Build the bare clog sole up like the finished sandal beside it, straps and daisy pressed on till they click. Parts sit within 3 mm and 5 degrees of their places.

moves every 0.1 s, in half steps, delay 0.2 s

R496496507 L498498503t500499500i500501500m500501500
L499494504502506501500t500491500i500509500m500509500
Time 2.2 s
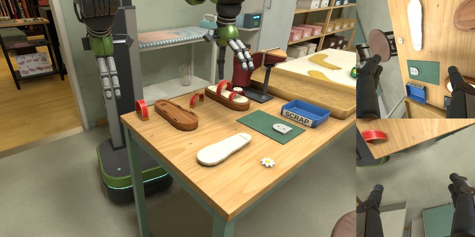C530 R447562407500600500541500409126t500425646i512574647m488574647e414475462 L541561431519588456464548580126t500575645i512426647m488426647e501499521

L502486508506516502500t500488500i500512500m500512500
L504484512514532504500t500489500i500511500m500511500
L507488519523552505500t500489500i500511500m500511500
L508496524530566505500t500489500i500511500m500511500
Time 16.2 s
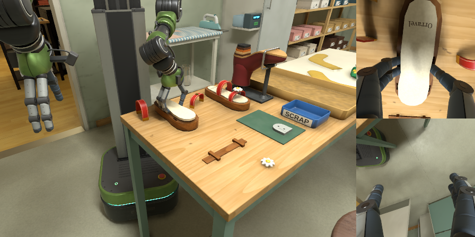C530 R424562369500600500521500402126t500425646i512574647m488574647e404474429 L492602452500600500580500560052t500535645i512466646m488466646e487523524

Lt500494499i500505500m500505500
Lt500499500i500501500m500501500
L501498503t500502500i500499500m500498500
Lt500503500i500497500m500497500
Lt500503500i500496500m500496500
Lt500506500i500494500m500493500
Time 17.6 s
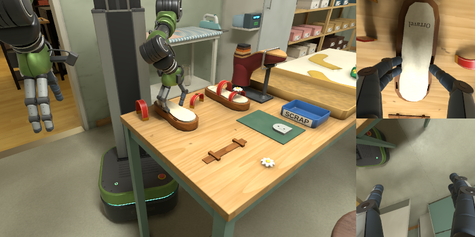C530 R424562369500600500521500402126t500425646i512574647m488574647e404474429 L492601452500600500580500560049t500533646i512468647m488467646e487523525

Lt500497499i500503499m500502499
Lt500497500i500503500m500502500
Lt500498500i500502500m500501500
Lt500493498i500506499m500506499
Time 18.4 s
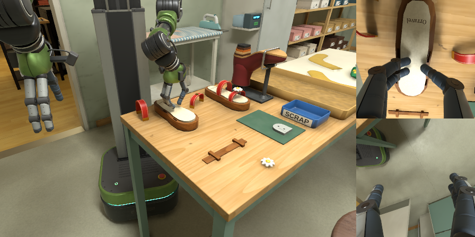C530 R424562369500600500521500402126t500425646i512574647m488574647e404474429 L494599451500600500580500560019t500518645i512482646m488481646e487523525

L499514502t500502501i500499501m500500501
L499512502
L497506501
L494502498
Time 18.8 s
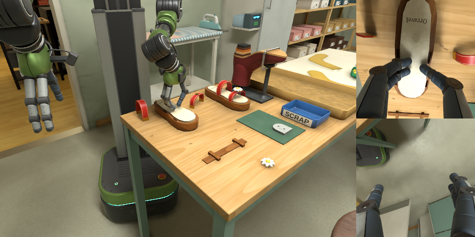C530 R424562369500600500521500402126t500425646i512574647m488574647e404474429 L494600451500600500580500560017t500517645i512484646m488482646e487523525

L493500495
L493500495
L493500495
L493500495
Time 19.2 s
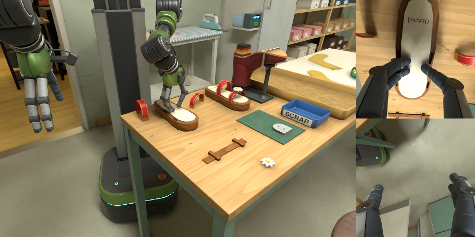C530 R424562369500600500521500402126t500425646i512574647m488574647e404474429 L493601451500600500580500560020t500519645i512482647m488482647e487523524

L494498493
L496498494
L495498496
L495498496
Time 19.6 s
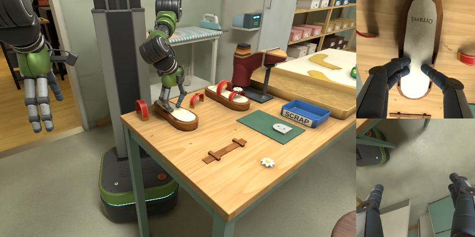C530 R424562369500600500521500402126t500425646i512574647m488574647e404474429 L492601450500600500580500560020t500519645i512482647m488482647e487523523

hold
hold
L499492502
L499486502
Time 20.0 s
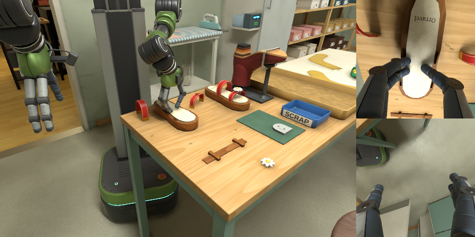C530 R424562369500600500521500402126t500425646i512574647m488574647e404474429 L492601449500600500580500560020t500519645i512482647m488482647e487523522

L499484502
hold
hold
hold
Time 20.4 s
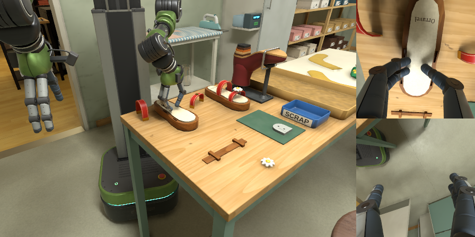C530 R424562369500600500521500402126t500425646i512574647m488574647e404474429 L491599449500600500580500560020t500519645i512482647m488482647e487523522

hold
L499492502t500508500i500491500m500492500
L499486502t500517500i500483500m500484500
L501476503t500524500i500476500m500477500
L502468505497500501500t500526500i500473500m500473500
L509460514492498503500t500527500i500472499m500472499
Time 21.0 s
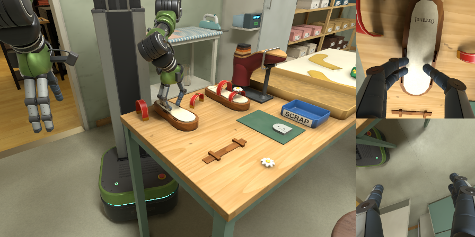C530 R424562369500600500521500402126t500425646i512574647m488574647e404474429 L491598449500600500580500560034t500526645i512475647m488475647e487523522

L515456521488496504500t500520500i500479499m500479499
L526460534487492506500
L531466542488490504500
L537476549493486502500
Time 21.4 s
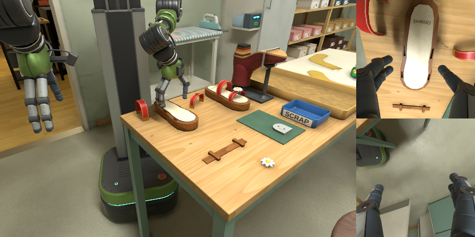C530 R424562369500600500521500402126t500425646i512574647m488574647e404474429 L493593450499600497579503561096t500557646i512444647m488444647e487523526

L540486552496486500500
L542494553500484500500
L544500553503484499500
L544502553504484500500
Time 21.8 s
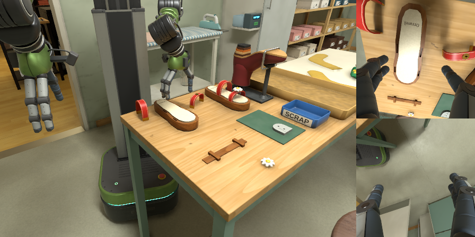C530 R424561369500600500521500402126t500425646i512574647m488574647e404474429 L498589456497600492575507565105t500562646i512439646m488439647e488523536

L542504553505484498500
L540504552505486498500
L539504549505486498500
L536504546505486498500
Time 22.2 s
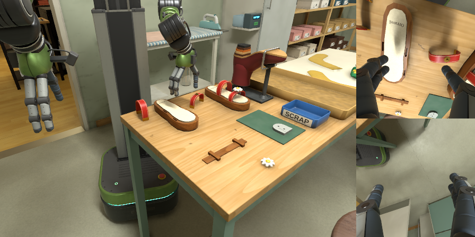C530 R424561369500600500521500402126t500425646i512574647m488574647e404474429 L505589464498600493569506572105t500562646i512439646m488439647e487523542

L533504541505488498500
L529504537505488498500
L526504534504490500500
L521502528504492500500
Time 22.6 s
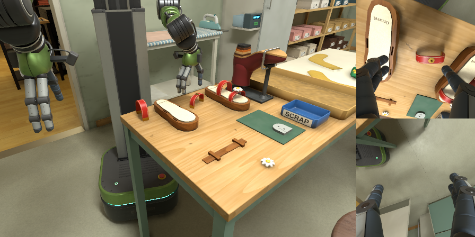C530 R424561369500600500521500402126t500425646i512574647m488574647e404474429 L511590472499600496564504577105t500562646i512439646m488439647e485522545

L518502524504494500500
L515502521504494500500
L512502518
hold
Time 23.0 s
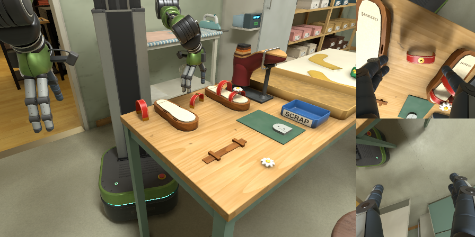C530 R424561369500600500521500402126t500425646i512574647m488574647e404474429 L514590476500600498560502580105t500562646i512439646m488439647e484522547

hold
hold
hold
L499518502500498500500t500497500i500505500m500504500
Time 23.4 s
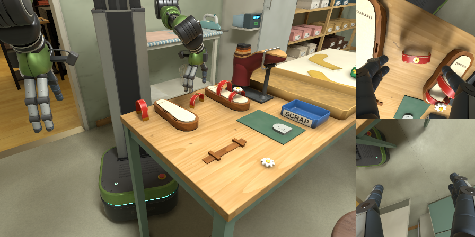C530 R424561369500600500521500402126t500425646i512574647m488574647e404474429 L516591478500600500559500581105t500562646i512439646m488439647e484522547

L502540501500496500500t500496500
L502564501t500496500m500504500
L502576501500496500500t500497500i500503500m500503500
L502570501t500499500i500501500m500501500
L501558503
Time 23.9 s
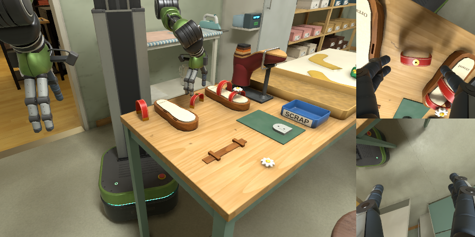C530 R424561369500600500521500402126t500425646i512574647m488574647e404474429 L516595478500600500557500582098t500558646i512443646m488443647e484522546

L499536502
hold
hold
hold
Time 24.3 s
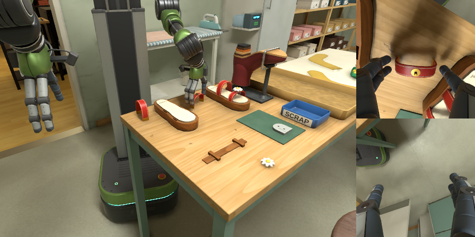C530 R424561369500600500521500402126t500425646i512574647m488574647e404474429 L517605478500600500557500582096t500557646i512444646m488444646e484523543

hold
Lt500497500i500505500m500505500
Lt500496500i500506500
Lt500496500m500505500
Lt500496500i500506500m500505500
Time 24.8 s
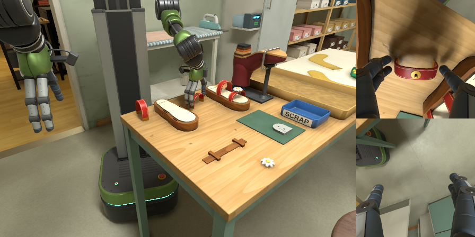C530 R424561369500600500521500402126t500425646i512574647m488574647e404474429 L516606478500600500557500582093t500556646i512447646m488446646e485523543

Lt500496500i500506500m500505500
Lt500496500i500506500m500505500
Lt500496500i500506500m500505500
Lt500501500i500501500m500505500
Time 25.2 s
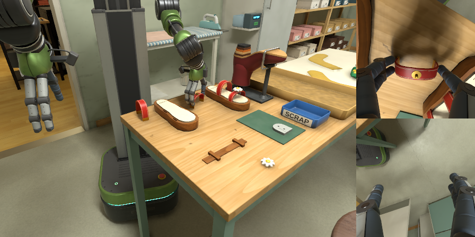C530 R424561369500600500521500402126t500425646i512574647m488574647e404474429 L516606478500600500557500582082t500552646i512453646m488452646e485523543

Lt500495500i500504500m500504500
Lt500483500i500512500m500511500
Lt500472497i500520499m500519499
Lt500470496i500523498m500522498
L500496500t500470495i500524497m500524497
L498476499i500525497
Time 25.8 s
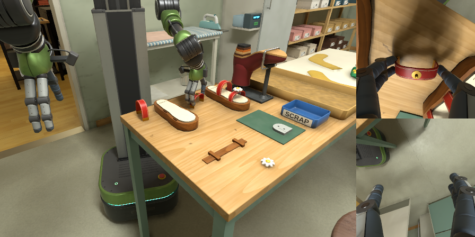C530 R424561369500600500521500402126t500425646i512574647m488574647e404474429 L516606478500600500557500582077t500549646i512455647m488454647e485523543

L495452492501502498500
L486428464501508498500
L474418434500516500500
L461424401496524500500t500472495i500514497m500537494
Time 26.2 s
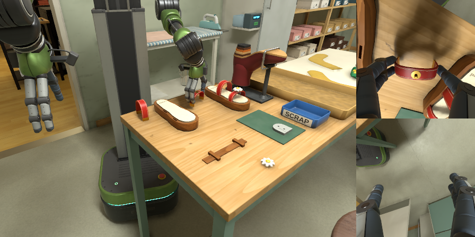C530 R424561369500600500521500402126t500425646i512574647m488574647e404474429 L516602477500600500557500582072t500546645i512461646m488453647e484523543

L452440380493530502500t500473495i500505499m500541493
L448458368493532502500
L446470363496532500500i500500501
L449486373502530501500
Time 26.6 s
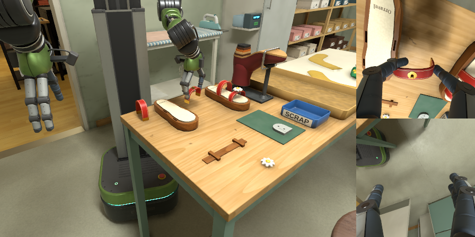C530 R424561369500600500521500402126t500425646i512574647m488574647e404474429 L511591462500600498567501574061t500542645i512478644m488450646e487523537

L455502390505526498500
L468520423507518498500i500502499m500540493
L481530456503510499500
L490526481
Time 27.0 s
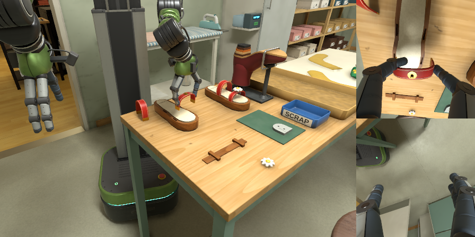C530 R424562369500600500521500402126t500425646i512574647m488574647e404474429 L504589444500600499577501564061t500542645i512476645m488450646e488523520

hold
hold
hold
hold
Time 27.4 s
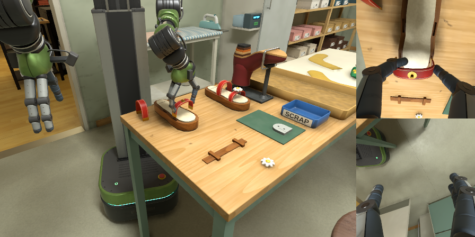C530 R424562369500600500521500402126t500425646i512574647m488574647e404474429 L501593439500600500579500561061t500542645i512477644m488450646e488522513

hold
L502500505495506496500
L505502508490512492500
L504506512488512491500
L503510510490510494500
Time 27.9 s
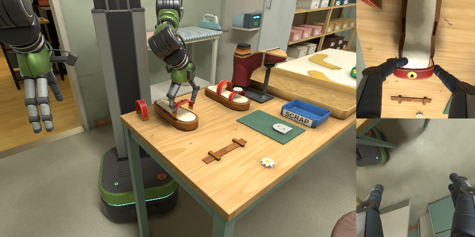C530 R424562369500600500521500402126t500425646i512574647m488574647e404474429 L502594439501600499580500560061t500542645i512477644m488450646e488522514

L502516507493506495500
L501520503
L501524503
L499524502i500501501
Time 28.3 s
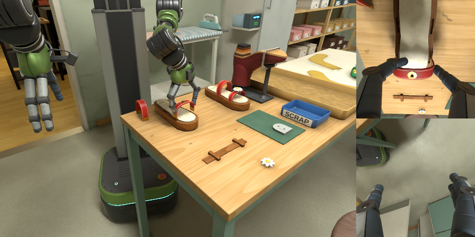C530 R424561369500600500521500402126t500425646i512574647m488574647e404474429 L502595440504600494583500555061t500542645i512477644m488450646e487522518

L499518502
hold
hold
hold
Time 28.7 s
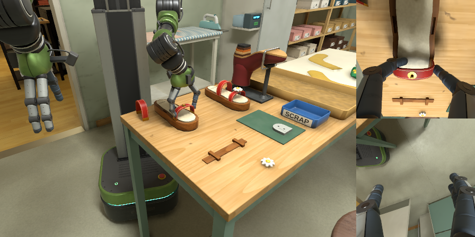C530 R424562369500600500521500402126t500425646i512574647m488574647e404474429 L502599440505600493584499555061t500542645i512476645m488450646e487522518

hold
L499506502t500466491i500508498m500546490
L499514502t500464490i500509497m500547489
L499522502t500463489i500510497m500549488
L499526502t500463489i500505498
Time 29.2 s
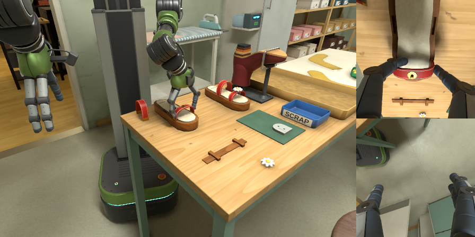C530 R424562369500600500521500402126t500425646i512574647m488574647e404474429 L502600440505600493584500555060t500541645i512478645m488450646e487522518

L499530502i500502500m500550488
L499534502
L499534502t500463489i500509497m500544492
L499528502
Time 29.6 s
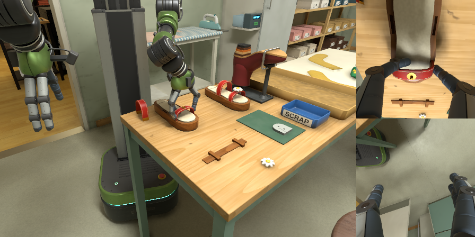C530 R424561370500600500521500402126t500425646i512574647m488574647e404474429 L502601440505600492584500555058t500540644i512482643m488449646e487522517

L500514500
L498498499
L498490499
L498486499
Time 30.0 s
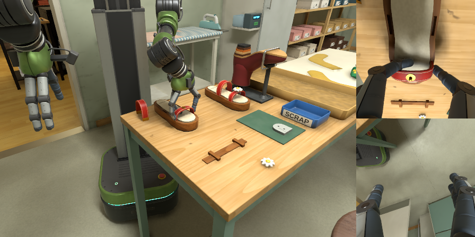C530 R424561370500600500521500402126t500425646i512574647m488574647e404473429 L503602440506600492584500555055t500539644i512488641m488447645e487522517

Li500501500
hold
Lt500467490m500549492
hold
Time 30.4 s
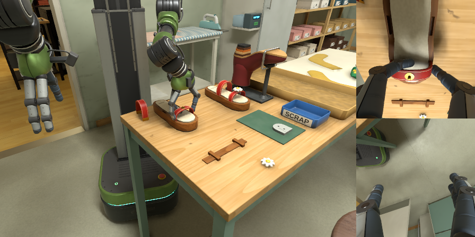C530 R424562369500600500521500402126t500425646i512574647m488574647e404474429 L502601439505600493584500555053t500537644i512489641m488445646e487523518

L499496504
hold
hold
L499502502t500475494m500538496
L499506502t500491499i500501500m500513501
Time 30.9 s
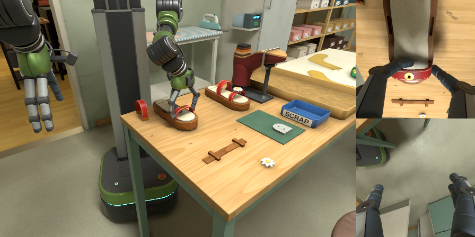C530 R424561369500600500521500402126t500425646i512574647m488574647e404474429 L502601440505600493584499555053t500537644i512489641m488445646e487522518

Lt500501500i500499500m500499500
Lt500502500i500498500m500498500
Lt500503500i500496500m500497500
Lt500503500i500495500m500497500
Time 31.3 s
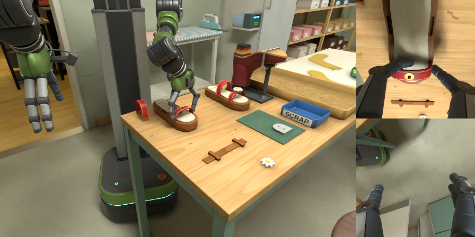C530 R424562369500600500521500402126t500425646i512574647m488574647e404474429 L502601440505600493583499555055t500538644i512488642m488444646e487522518

Lt500512501i500472504m500489500
Lt500519501i500448503m500484500
Lt500519501i500445499m500487500
Lt500513500i500447492
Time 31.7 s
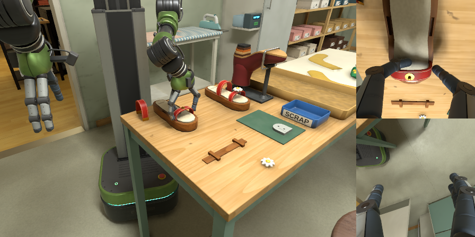C530 R424561369500600500521500402126t500425646i512574647m488574647e404474429 L502601440505600493584500555067t500544644i512480643m488438646e487522517

Lt500506500m500500501
L499496502t500496500i500505501m500506500
L495480502500496500500i500521506m500513500
L490462505499490502500i500524506m500512500
